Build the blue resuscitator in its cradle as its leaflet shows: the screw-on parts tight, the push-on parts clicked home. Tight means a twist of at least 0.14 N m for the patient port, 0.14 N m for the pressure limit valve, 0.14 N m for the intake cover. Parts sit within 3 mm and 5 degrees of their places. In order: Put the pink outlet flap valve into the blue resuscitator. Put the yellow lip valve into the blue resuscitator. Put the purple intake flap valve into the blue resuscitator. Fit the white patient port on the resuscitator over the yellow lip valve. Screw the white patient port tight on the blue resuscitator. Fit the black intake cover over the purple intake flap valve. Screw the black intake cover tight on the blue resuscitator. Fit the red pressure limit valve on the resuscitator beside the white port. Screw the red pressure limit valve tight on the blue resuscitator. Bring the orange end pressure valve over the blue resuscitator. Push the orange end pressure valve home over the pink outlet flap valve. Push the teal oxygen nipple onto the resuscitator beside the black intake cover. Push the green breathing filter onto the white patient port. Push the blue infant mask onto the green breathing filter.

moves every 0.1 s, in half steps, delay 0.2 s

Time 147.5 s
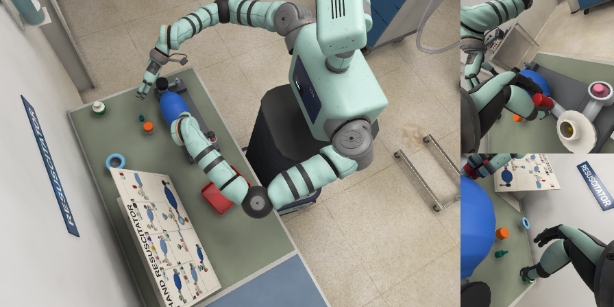C567 R449752413459590485470472409057t512505604i520574605m505574605e517736495 L487761381501600499531499405031t513483605i519439606m505439605e541724308

L502494501500392500500
L502494501500392500500
L501496498499392502500
L501496498497392501500
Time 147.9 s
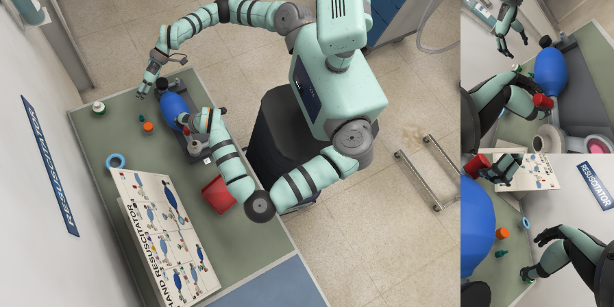C567 R449752413459590485470472409057t512505604i520574605m505574605e517736495 L487761381502600501594499466031t513483605i520439606m505439605e541720306

L501494498497402501500
L500494500497418501500
L501496498497452501500
L503496497498484499500
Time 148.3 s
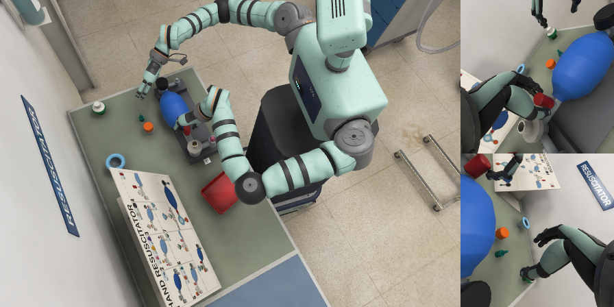C567 R448752413459590485470472409057t512505604i520574605m505574605e517736495 L487760381500600501595499531031t513483605i520439606m505439605e536717316

hold
hold
L501498498t500496500i500505500m500503500
Lt500494500i500507500m500505500
